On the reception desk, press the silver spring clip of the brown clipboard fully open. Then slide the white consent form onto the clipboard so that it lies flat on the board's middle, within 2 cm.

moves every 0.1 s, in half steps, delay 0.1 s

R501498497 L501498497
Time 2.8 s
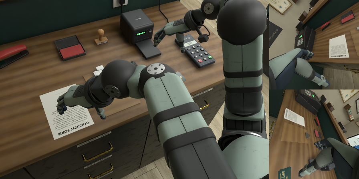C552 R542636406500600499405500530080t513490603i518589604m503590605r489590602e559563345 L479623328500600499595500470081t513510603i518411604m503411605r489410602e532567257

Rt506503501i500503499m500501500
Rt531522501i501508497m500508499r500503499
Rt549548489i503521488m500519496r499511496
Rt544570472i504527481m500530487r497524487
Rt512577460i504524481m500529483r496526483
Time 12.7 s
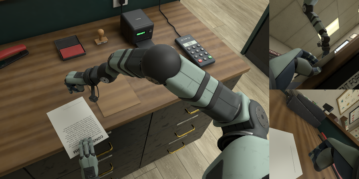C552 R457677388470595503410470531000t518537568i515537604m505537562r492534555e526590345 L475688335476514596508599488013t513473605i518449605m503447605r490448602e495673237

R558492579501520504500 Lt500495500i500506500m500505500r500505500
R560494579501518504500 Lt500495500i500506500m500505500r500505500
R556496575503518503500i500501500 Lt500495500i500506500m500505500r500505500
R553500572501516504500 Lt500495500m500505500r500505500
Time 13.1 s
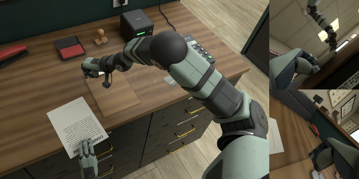C552 R468676404468594508415468542000t518537568i515537604m505537562r492534555e529589351 L475688335476514596508599488003t513468605i518454606m503452605r490453602e495673237

R545506561501510502500 Lt500498500i500502499m500505500
R536516549503506501500 Lt501493497i499505498m500501499r500505500
R527518533 Lt502483493i499508497m500502498r500503499
R518514521e496520518 Lt503475488i499512495m500503497r501504498
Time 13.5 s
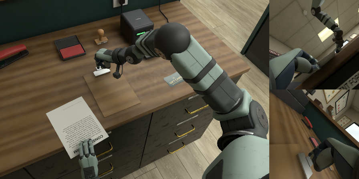C552 R477678418467594512420466549000t518537568i515537604m505537562r492534555e533590360 L475688335476514596508599488000t513468605i518458605m503457605r489457603e495673237

R510508509500500500500 Lt503474487m500504497r501505498
Lt503474488i499513494m500504498
R501498497 Lr501504498
Lr501505497
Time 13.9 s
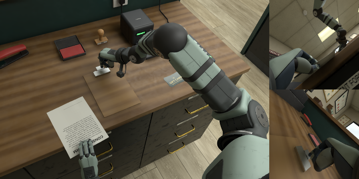C552 R480680421467594512420466549000t518537568i515537604m505537562r492534555e532593363 L475688335476514596508599488000t512466604i517458605m503457604r489458603e495673237

hold
hold
hold
L501500497
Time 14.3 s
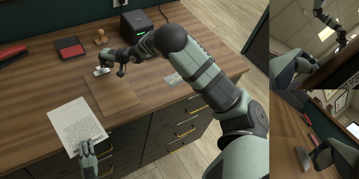C552 R480680421467594512420466549000t518537568i515537604m505537562r492534555e532593363 L475688335476514596508599488000t513465605i518458606m503457604r489458603e495673237

R501498496
hold
hold
hold
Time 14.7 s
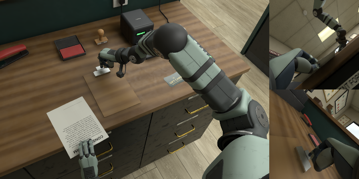C552 R480680421467594512420466549000t518537568i515537604m505537562r492534555e532593363 L475688335476514596508599488000t513465605i518458606m503457604r489457603e495673237

R497502499
R492508501
R492512501
R495514498
R501518496i500501500
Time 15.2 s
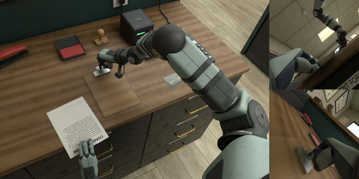C552 R478682421467594512420466549000t518537568i515537603m505537562r492534555e531594363 L475688335476514596508599488000t513465605i518458606m503457604r489457603e495673237

R501522496
Ri499501500
R501518496i499501501
Ri499502501
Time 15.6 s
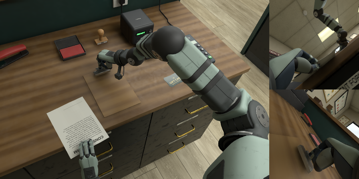C552 R478683422466593513420465549000t518536568i515538604m505537562r492534555e531596364 L475688335476514596508599488000t513465605i518458606m503457604r489458603e495673237

Ri499504501 L500500500
Ri499503501
hold
Ri499503501
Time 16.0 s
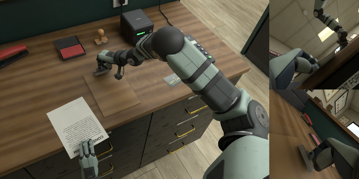C552 R478683421467593513420465549000t518537568i514541605m505537562r492534555e531596364 L475688335476514596508599488000t513465605i518458606m503457604r489458603e495673237

R501512497i500501500
hold
hold
Ri500498499 L502498499502500499500
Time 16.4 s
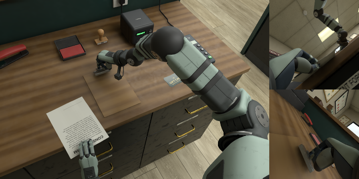C552 R477684422467593513420465549000t518537568i514544605m505537562r492534555e531596364 L475688335476514596508599488000t513465605i518458606m503457604r489458603e495673237

Ri500497499 L506488500503500497500
L513474502504500494500e499502485
Ri500496499 L526460512507502489500e501506485
L539454526510504486500e504506501
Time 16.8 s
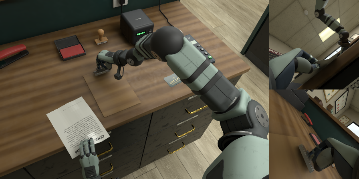C552 R477684422467593513420465549000t518537568i514543605m505537562r492534555e531596364 L476686336476512596510599490000t513465604i518457606m503457604r489459602e495673236

L553462549509506488500i498516493e511508530
Ri501495499 L563476565506508494500
L570488571502508499500
L572496570498508505500
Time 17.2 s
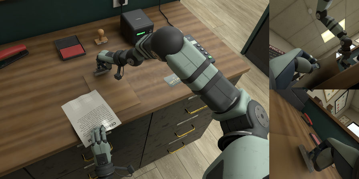C552 R477684422467593513420465549000t518537568i514543605m505537562r492534555e531596364 L488678346481509598518598495000t513465604i517457606m503457604r489459602e497675241

Ri501495498 L567500563490510508500
L557502554484510510500t501477489
Ri500496499 L537502540477508508500
Ri500496499 L518502527470506504500
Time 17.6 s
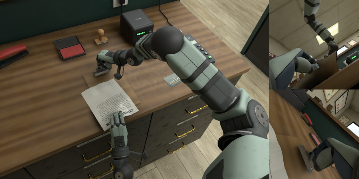C552 R477684422466593513420465549000t518537568i514541605m505537562r492534555e531596364 L502678360488514598512598487000t513465604i517457606m503458604r489460602e500674252

L507502519466506501500
L504502518464506500500
L502502518464506500500
Ri501495498 L502502516466506501500
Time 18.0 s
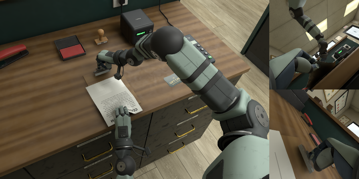C552 R477684422467593513420465549000t518537568i514542605m505537562r492534555e531596364 L505680366492538592509592463000t513465604i517457606m503458604r489460602e493663253

L502502512475504500500
L502500506483504500500
Ri501495498 L503500501
hold
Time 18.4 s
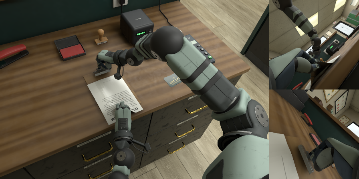C552 R477684422466593513420465549000t518537568i515540604m505537562r492534555e531596364 L506681368495555584507584446000t513465604i517457606m503458604r489460602e489653253

hold
hold
hold
hold
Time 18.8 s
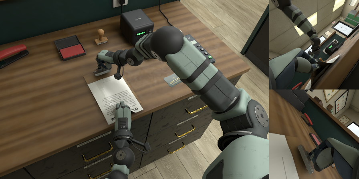C552 R477684422467593513420465549000t518537568i515539604m505537562r492534555e531596364 L506681368496555583507583445000t513465604i517457606m503458604r489460602e489652253

L500500500
hold
hold
Lt501476488m501503499r501502499
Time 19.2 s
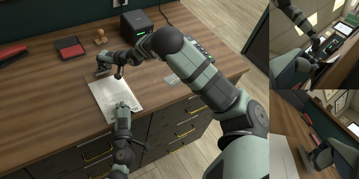C552 R477684422467593513420465549000t518537568i515539604m505537562r492534555e531596364 L505681369496555583507583445000t513465604i517457606m503458604r489460602e489652253

hold
L500500500
L498500507
L497498516
L494498525500498500500
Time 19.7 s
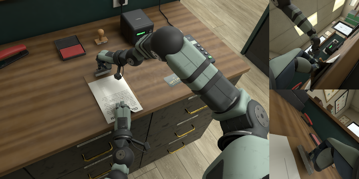C552 R477684422467593512420465549000t518537568i515538604m505537562r492534555e531596364 L505681370496555583507583445000t513465604i517457606m504458604r490459602e490652255

R505512496 L492498531
Ri500498499 L490498527
R505510496 L492500520
Ri500499499
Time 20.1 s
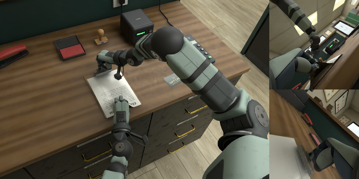C552 R477684422467593512420465549000t518537568i515537604m505537562r492534555e531596364 L503681375495555583507583445000t513465604i517457606m504458604r490459602e492653259

Ri500499499
Ri500500499
Lt500476488r500501499
Ri500500499 Lt500482492i500512495m500502499
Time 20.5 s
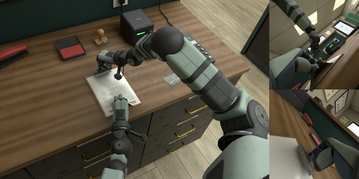C552 R477684421467593512420465549000t518537568i515538604m505537562r492534555e531596364 L503681377495555583507583445000t513465604i517457606m504458604r490460602e492653260

Ri499501500 Lt500494498i500504499m500501500r500501500
Ri499502500 Lt500501500i499500500m500499500r500500501
Ri499503500 Li497499500r500499500
Ri499503500 Lt499500500i499499500m500499500
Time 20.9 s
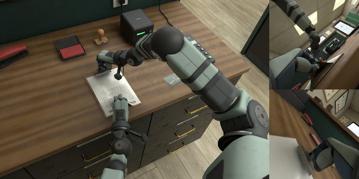C552 R477684421467593512420465549000t518537568i515538604m505537562r492534555e531596364 L503681377495555583507583445000t513466605i518456606m504457604r490460602e492653260

Ri499504500 Lt500500499i500499500m500498500r500498500
Ri498505501 Lt500502499i500493501m500496500r500496500
Lt499505499i499489500m500493500r500491500
Ri498506501 Lt499508499i500485499m500491501
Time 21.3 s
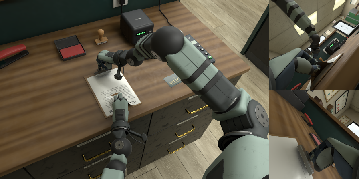C552 R477684421467593512420465549000t518537568i515539604m505537562r492534555e531596364 L503681377495555583507583445000t513469605i517457606m504455604r490458602e492653260

Ri498506501 Lt499506500i501491498r500492500
Ri498506501 Lt500503500i501497499r500495501
Ri498506501
Ri498505500 Li500502500
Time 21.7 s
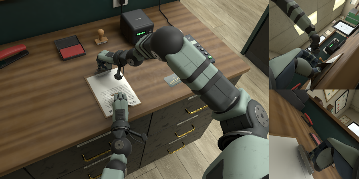C552 R478684421467594512420465549000t518537568i514542605m505537562r492534555e531596364 L503681377495555583507583445017t512475604i517444605m504447605r490448602e492653260

L504498492
Ri499503500 L507498485
Ri499503500 L510502480
Ri499503500 L514504474
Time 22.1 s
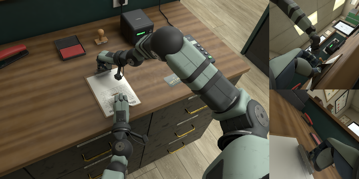C552 R478684421467594512420465549000t518537568i514544606m505537562r492534555e531596364 L504681374495555583507583445016t513475604i517446605m504446605r490447602e491653258

R503502497i499502500 L518502468
R503498497i499502500 L517498464t500503500i500497500m500497500r500496500
R503494497i499502500 L510494467t500506500i500494500m500494500r500493500e489500474
R503490497i499502500 L498488471t500509500i500491500m500490500r500490500e488494472
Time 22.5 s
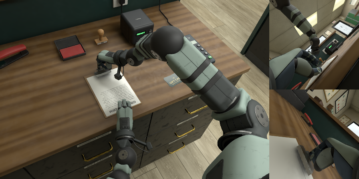C552 R478684421467594512420465549000t518537568i514544606m505537562r492534555e531596364 L507681368495555583507583445019t513476604i517445605m504445605r490445602e489652255

R503484497i499501500 L487478469t500511500i500489500m500489500r500489500e485484469
R503478497 L477472466t500512500i500489500m500488500r500490500
R506462494i499501500 L470468468t500510500i500490500m500491500r500490500
R511442490i500499500 L465464474
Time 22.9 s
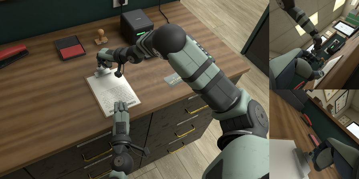C552 R478678421467594512420466549000t518537568i514541605m505537562r492534555e533592362 L502676361495555583507583445046t512490604i517431605m504431605r490431603e485648246

R523428481i500499500 L464464477
R533424473 L464464477
R540428464 L470470481
R542442464 L478478486
